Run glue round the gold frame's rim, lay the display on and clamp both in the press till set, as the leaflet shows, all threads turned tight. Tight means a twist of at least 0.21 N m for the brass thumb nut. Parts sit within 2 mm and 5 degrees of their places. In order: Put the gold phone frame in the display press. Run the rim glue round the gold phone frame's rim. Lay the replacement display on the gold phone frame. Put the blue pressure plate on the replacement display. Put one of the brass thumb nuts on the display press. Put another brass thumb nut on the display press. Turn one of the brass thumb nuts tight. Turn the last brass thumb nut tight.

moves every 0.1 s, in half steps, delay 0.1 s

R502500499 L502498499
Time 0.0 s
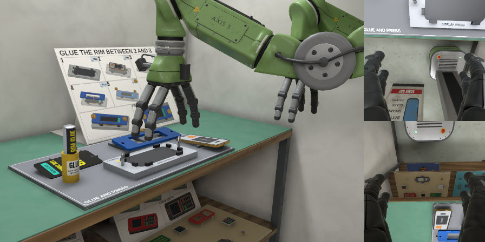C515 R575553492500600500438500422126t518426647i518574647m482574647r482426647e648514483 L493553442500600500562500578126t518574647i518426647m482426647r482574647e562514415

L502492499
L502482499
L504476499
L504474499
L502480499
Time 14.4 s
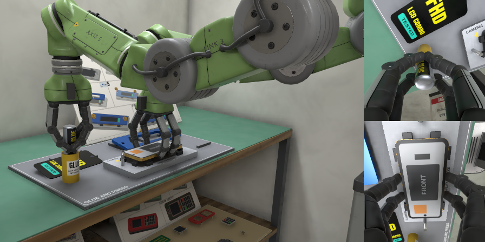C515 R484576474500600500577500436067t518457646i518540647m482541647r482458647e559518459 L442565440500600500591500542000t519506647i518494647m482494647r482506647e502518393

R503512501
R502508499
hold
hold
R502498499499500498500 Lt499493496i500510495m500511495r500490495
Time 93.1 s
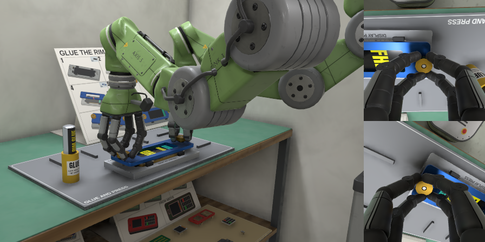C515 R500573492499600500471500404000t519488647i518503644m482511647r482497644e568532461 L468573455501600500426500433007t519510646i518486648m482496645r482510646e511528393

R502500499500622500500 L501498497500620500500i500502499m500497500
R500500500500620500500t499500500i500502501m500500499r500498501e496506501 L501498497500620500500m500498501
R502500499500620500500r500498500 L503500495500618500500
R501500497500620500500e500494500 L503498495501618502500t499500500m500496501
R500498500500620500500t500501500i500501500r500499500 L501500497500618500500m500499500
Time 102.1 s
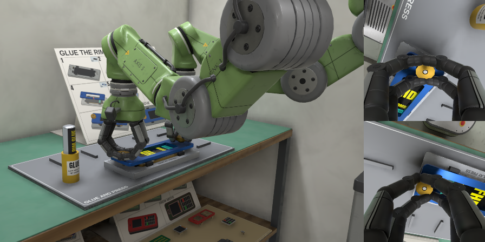C515 R501573492500600500447500415000t519488648i518500644m482515647r482505641e569528461 L468577454500600500407500538000t519500631i518492631m482500631r482508631e511532393

R500498500500544500500 L499500498500534500500t499504500i500504500m500496500r500496500
Rt500504498i500509502m500493499r500488505 Lm500497499r500497499
hold
L501500497500508500500t499495495i500512494m500506494r500489494
Rt500504499 L501500497500540500500t499485488i500525482m500520483r500477483
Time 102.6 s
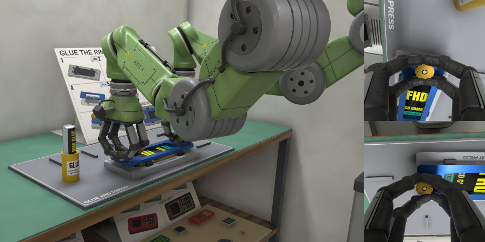C515 R501573492500600500436500423000t519488647i518500644m482515647r482505641e568529461 L468577455500600500414500551000t519505632i518492632m482497631r482506631e511533393

Rt500503499r500487505 L501500497500568500500
Rm500494500 L501498497500556500500t500481484i500530474m500528474r500468474
hold
Lr500466473
hold
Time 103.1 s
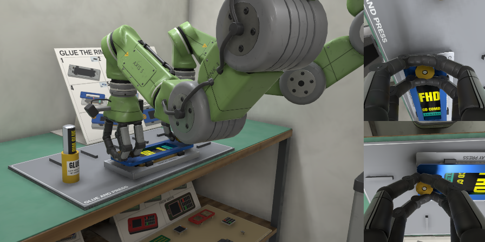C515 R501573492500600500436500423000t519488648i518500644m482515646r482504641e568529461 L468577454500600500436500577000t519500631i518493631m482500632r482508632e511534393

hold
R500498500500504500500t500500499i500512503m500497500r500484506 Lt499484484r500465473
R500498500500498500500t500495499i500517503m500502500r500479506 Li500531475m500526474r500468475
R500498500501500502500t500492499i500521503m500506500r500475506 Lt499492490i500522483m500517483r500475482
Ri500522503r500473506 Lt499507497i500503494m500497494r500495494
Ri500526504m500506501r500468507 L502498499500504500500t499518500i500488499m500481499r500510499
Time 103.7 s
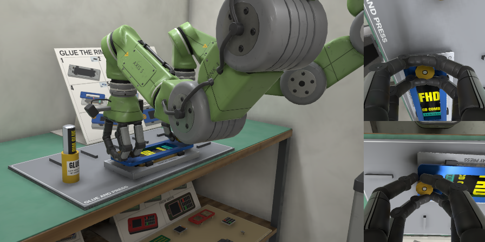C515 R501574492500600501440501420003t519482647i518501642m482515645r482504640e569529461 L468577454500600500436500576000t519501631i518493631m482500631r482509631e511534393

Ri500530505m500506502r500463508 Lt499519501i500486500m500480500r500512500
R500494500498506501500i500534506m500507503r500458509 Lt500520503i500487501m500479502
Ri500538506m500508503r500453509 Lt500512502i500493501m500484502
Ri500542506m500509504r500448509 Lt500503500m500495500
Ri500546506m500511504r500443508 Lm500501500
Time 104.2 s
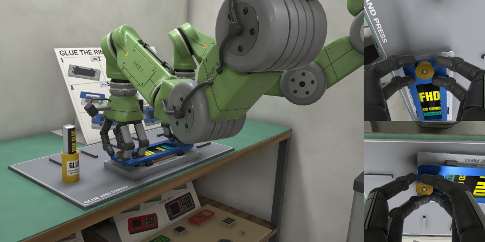C515 R500574492500600501440501420006t519480647i518501640m482515644r482503638e569529461 L468577454500600500437500577029t518524631i518479630m482477631r482521631e511533393

Ri500550506m500512504r500440508 Lt500497499m500503500
Ri500553506m500513505r500439509
Ri500554506m500515505r500438509 Lt500499500
Ri500555506m500516505r500436509 L501500497
Ri500556506m500517506r500435509
Ri500557506m500518506r500434509
Ri500558506m500519505
Ri500559506m500520505
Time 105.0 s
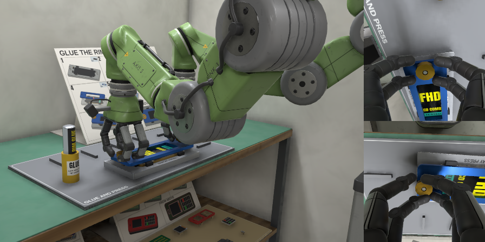C515 R500574492500600501441501419007t519480647i518502640m482516645r482502639e569529461 L468577454500600500437500578026t518521630i518479631m482479631r482521631e511534393

R503494501498508501500i500560506m500520505
R503494501497498499500i500561506m500520505
R503496503499486498500m500519505
R507504502499476498500i500529502m500507502r500451504
R504502499500472500500i500482500m500490498r500516499
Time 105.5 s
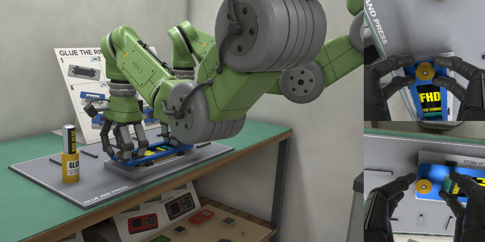C515 R500573492500600500450500413061t519480647i518557648m482536650r482443648e569528461 L468577454500600500437500578026t518521630i518479631m482479631r482521631e511534393

R503500497500470500500i500467499m500485496r500534499
R503500497500468500500i500467498m500485496r500532498
R503502501502468499500i500474496m500486496
R503500503502468499500i500487497m500486496r500507498
R505500503500466500500i500498499m500485495
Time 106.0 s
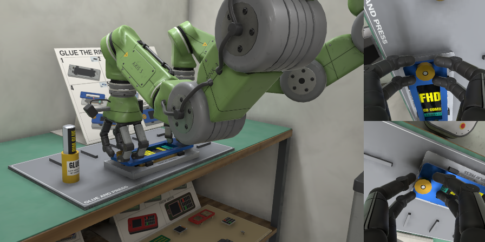C515 R500573492500600500475500403022t519479647i518517646m482529648r482477647e569527461 L468577454500600500437500578026t518521630i518479631m482479631r482521631e511534393

R507500502500466500500i500503501m500484495
R504498499500468500500i500504501m500499500r500501500
R501500497502470499500m500505502
R499500498500480500500
R499498498500492500500
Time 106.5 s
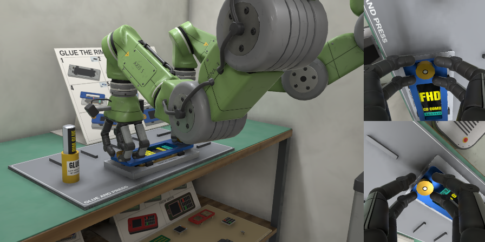C515 R501573492500600500501500400025t519479647i518521646m482519646r482479646e569526461 L468577454500600500437500578026t518521630i518479631m482479631r482521631e511534393

Rm500502501
hold
R502496499 L502494499
R504478499 L501476497
R511456501t500497500i500503500m500503500r500497500 L501454491t500503500i500497500m500497500r500503500
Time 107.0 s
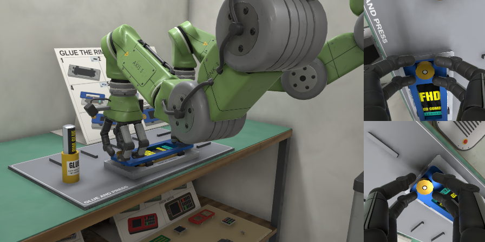C515 R500573492500600500502500400025t519479647i518521646m482521647r482479646e569526461 L468576454500600500437500578026t518521630i518479631m482479631r482521631e511533393

R535440510t500493500i500507500m500507500r500493500 L497436465t500507500i500493500m500493500r500507500
R563436517t500493500 L493426439i500494500
R581436522 L489422422
R585438523 L490422419
R572448521 L492436431
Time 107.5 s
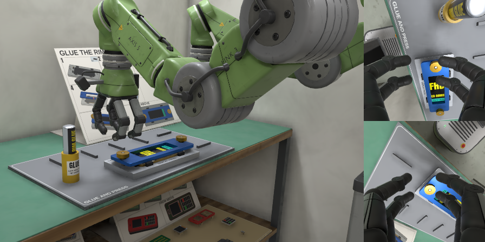C515 R515556497499600500502500400039t519472647i518527646m482528647r482472646e578517458 L466557440500600501437499578040t518528630i518472631m482472631r482528631e514523386

R552462517 L494454449
R527482510e509486495 L495476472e510458486
R510496505
hold
hold
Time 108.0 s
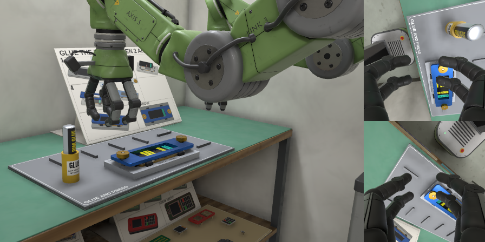C515 R522551499500600500502500400040t519472647i518528646m482528647r482472646e581514456 L465551433500600500437500578040t518528630i518472631m482472631r482528631e517515383

hold
R503498497 L501498497
hold
hold
hold
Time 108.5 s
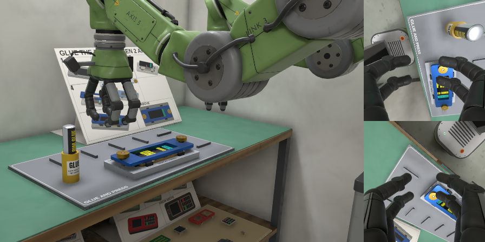C515 R522551499500600500502500400040t519472647i518528646m482528647r482472646e581514456 L465551433500600500437500578040t518528630i518472631m482472631r482528631e516515383

hold
hold
hold
hold
hold
hold
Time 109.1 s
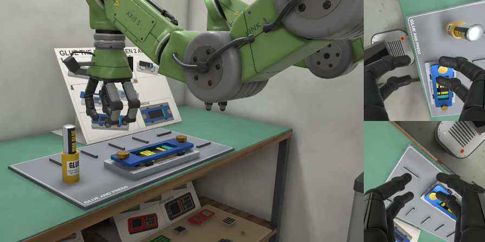C515 R522551499500600500502500400040t519472647i518528646m482528647r482472646e581514456 L465551433500600500437500578040t518528630i518472631m482472631r482528631e516515383

hold
hold
hold
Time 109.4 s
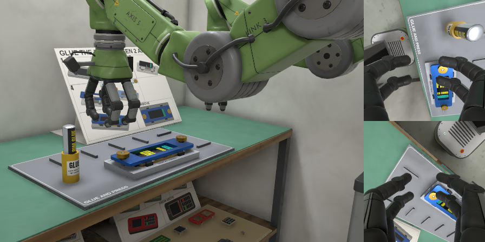C515 R522551499500600500502500400040t519472647i518528646m482528647r482472646e581514456 L465551433500600500437500578040t518528630i518472631m482472631r482528631e516515383

hold
hold
hold
hold
hold
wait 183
done
